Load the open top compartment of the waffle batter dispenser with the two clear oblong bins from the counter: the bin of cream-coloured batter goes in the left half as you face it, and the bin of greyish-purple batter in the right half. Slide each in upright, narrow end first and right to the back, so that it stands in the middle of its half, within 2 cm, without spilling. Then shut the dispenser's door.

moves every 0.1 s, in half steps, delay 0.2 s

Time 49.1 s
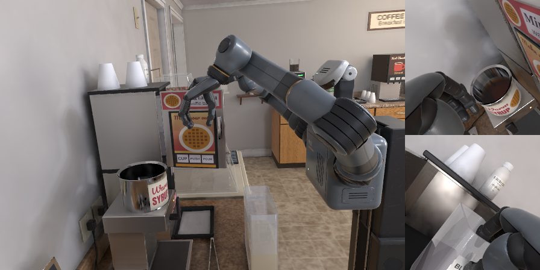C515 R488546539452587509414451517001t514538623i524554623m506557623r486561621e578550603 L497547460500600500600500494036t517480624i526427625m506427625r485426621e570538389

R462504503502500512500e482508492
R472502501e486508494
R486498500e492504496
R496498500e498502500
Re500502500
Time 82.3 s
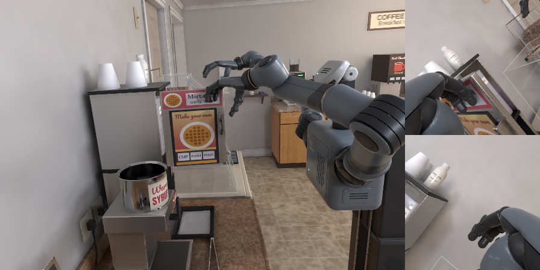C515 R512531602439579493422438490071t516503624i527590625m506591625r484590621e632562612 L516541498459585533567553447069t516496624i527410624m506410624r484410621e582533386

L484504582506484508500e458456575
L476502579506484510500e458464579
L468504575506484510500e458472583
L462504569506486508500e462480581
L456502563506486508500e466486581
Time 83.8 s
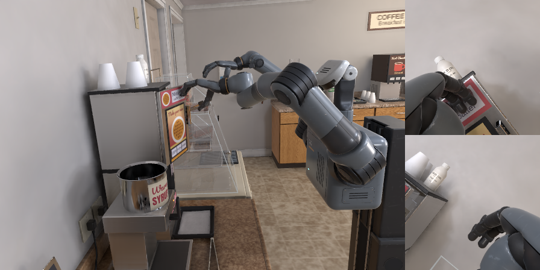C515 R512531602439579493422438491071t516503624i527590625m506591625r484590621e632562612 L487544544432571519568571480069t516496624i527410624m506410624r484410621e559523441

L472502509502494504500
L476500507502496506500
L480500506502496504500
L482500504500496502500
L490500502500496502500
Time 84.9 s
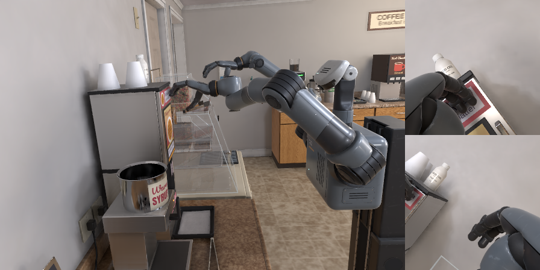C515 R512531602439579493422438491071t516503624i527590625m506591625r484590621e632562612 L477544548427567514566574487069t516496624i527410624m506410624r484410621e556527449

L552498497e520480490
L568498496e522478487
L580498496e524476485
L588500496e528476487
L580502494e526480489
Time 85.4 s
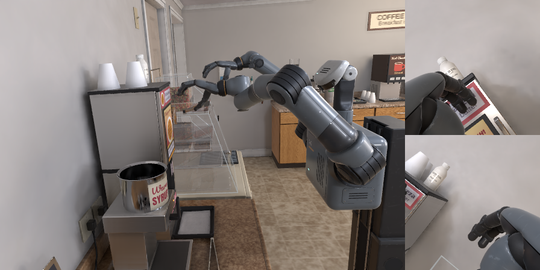C515 R512531602439579492422438490071t516503624i527590625m506591625r484590621e632562612 L490544547427567515566574487069t516496624i527410624m506410624r484410621e561522446

L570500498e524484493
L552498497e518486496
L534500499e512490498
L516500498
hold
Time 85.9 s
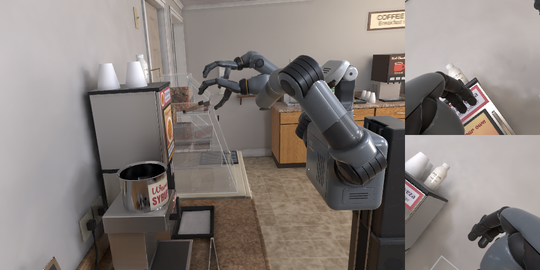C515 R512531602439579492422438490071t516503624i527590625m506591625r484590621e632562612 L509544546427567515566574487069t516496624i527410624m506410624r484410621e567517444

L500500500
hold
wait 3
L502502500
hold
L500500500
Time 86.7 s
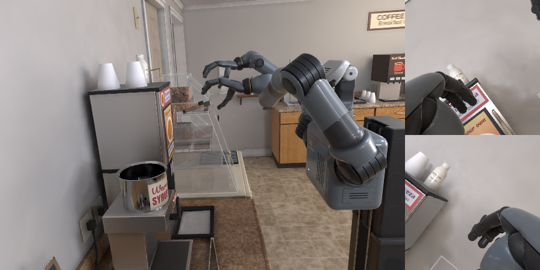C515 R512531602439579493422438490071t516503624i527590625m506591625r484590621e632562612 L510544546427567514566574487069t516496624i527410624m506410624r484410621e567517444

hold
hold
L500500500
hold
hold
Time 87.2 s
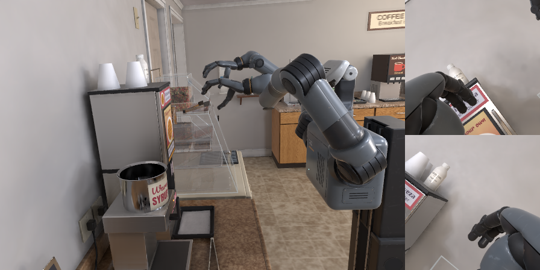C515 R512531602439579493422438491071t516503624i527590625m506591625r484590621e632562612 L510544546427567514566574487069t516496624i527410624m506410624r484410621e567517444

hold
hold
hold
hold
hold
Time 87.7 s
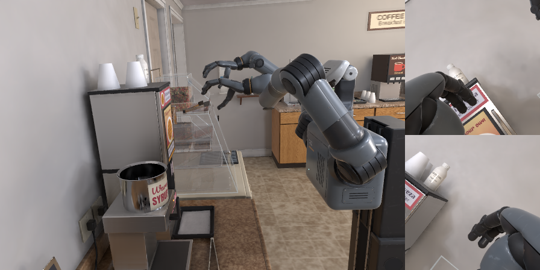C515 R512531602439579493422438491071t516503624i527590625m506591625r484590621e632562612 L510544546427567514566574487069t516496624i527410624m506410624r484410621e567517444

done
